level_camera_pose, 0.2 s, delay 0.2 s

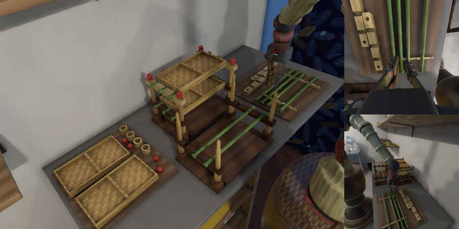R 396 712 969, 0 100 -1, 67 -1 -74, 18. Base. Camera 811, -7 67 74, 100 10 0
R599678492500600499567499426018 B500500500

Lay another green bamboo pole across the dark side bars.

R602687496500600500567500426018
